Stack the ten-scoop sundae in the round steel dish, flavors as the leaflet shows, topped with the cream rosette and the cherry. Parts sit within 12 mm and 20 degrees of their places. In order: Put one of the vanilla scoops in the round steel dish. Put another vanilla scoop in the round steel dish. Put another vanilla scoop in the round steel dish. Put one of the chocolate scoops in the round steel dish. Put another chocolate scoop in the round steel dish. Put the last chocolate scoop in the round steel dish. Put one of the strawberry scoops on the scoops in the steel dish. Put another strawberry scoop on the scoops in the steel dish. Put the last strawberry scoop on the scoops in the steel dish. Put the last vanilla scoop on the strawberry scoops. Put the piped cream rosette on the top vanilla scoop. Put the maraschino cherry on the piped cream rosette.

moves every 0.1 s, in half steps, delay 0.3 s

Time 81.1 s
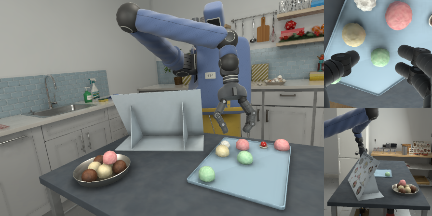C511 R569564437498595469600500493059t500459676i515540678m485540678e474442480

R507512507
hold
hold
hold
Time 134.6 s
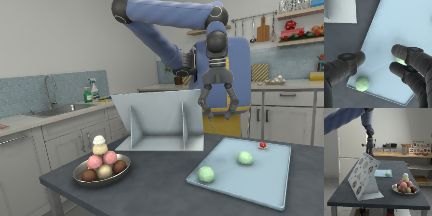C511 R554548435499600500597501476039t500468677i515530679m485530678e466429493

R595556515e564540445
R591560514e563544447
R587560511e565546450
R581560512e562546455
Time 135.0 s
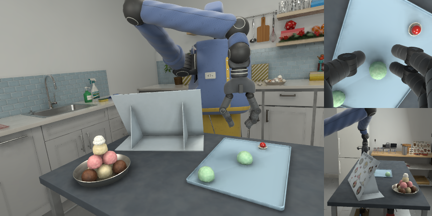C511 R572558437499600500597501476039t500468677i515530679m485530678e480434481

R563550510e547538467
R540536506
R520516504
R507504504
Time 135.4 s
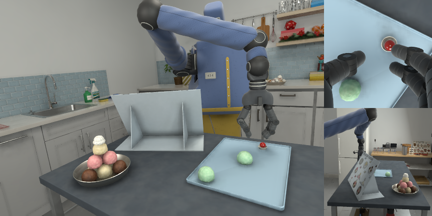C511 R592573440500600500597500476039t500468677i515530679m485530678e496443470

hold
hold
hold
R504504501
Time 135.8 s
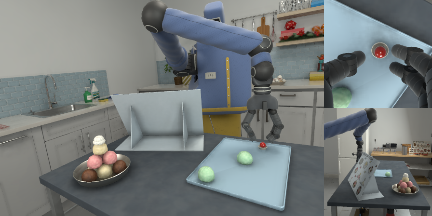C511 R596576440500600500597500476039t500468677i515530679m485530678e500447467

R502508500
R502510500
R502508500
R504510503
R504510503
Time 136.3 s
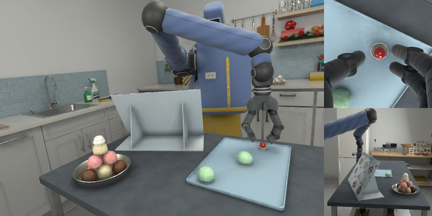C511 R596578440500600500597500476039t500468677i515530679m485530678e500447467

R504510503
R502508500
R502508500
R502506500
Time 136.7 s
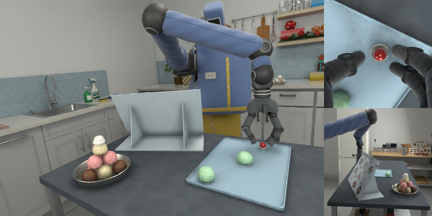C511 R596580440500600500597500476039t500468677i515530679m485530678e501449466

R502504502
R502504502
R502506502
R502506500
